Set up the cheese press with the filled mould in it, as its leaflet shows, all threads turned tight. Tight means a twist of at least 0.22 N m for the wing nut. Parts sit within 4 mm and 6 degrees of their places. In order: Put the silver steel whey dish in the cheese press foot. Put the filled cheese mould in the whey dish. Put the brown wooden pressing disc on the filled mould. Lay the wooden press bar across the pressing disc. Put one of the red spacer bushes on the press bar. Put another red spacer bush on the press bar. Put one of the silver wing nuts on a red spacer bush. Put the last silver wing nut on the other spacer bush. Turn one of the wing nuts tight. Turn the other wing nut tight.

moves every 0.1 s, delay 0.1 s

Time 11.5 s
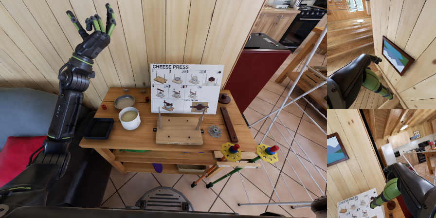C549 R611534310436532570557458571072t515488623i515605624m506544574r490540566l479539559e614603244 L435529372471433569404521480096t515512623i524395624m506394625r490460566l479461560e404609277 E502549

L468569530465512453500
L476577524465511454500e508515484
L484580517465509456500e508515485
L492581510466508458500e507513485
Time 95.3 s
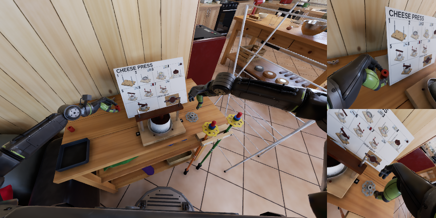C549 R540613357500600500467500594047t515516624i524578625m507578626r490540566l479539560e609556288 L434627357569571514519501402009t515471624i516438625m506456565r490459558l478459553e375587256 E502549

L541476489499500499500t502487497m500499498r500499498l500499498
L545478497
L547480502
L548482503500499500500m500499499r499498499
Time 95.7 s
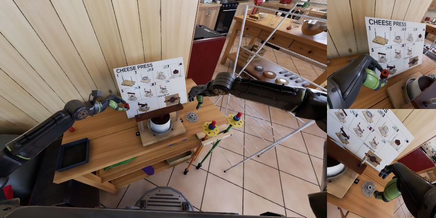C549 R540614357500600500467500594047t515516624i524578625m507578626r490540566l479539560e609556288 L452618355569571514520500402009t515471624i516438625m506455563r490458556l478458551e380593261 E502549

L548483501
L547483499
L547483497
L547482495e530511528
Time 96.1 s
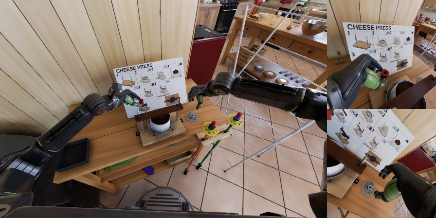C549 R540614357500600500467500594047t515516624i524578625m507578626r490540566l479539560e609556288 L472611355569571515521500402010t515471624i516438625m506455563r490457555l478458551e392601272 E502549

L547481494e532508528
L546481492e534507527
L546481491e536505526
L545481489e538503525
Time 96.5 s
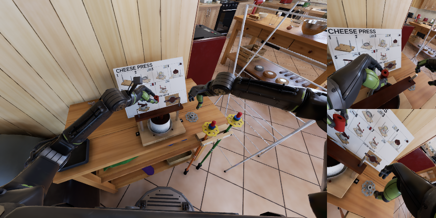C549 R540613357500600500467500594047t515516624i524578625m507578626r490540566l479539560e609556288 L492603353569571515521500402010t515471624i516438625m506455563r490457555l478458551e407604284 E502549

L543480489e538500523
L535484490e532498518
L524488493
L512493496
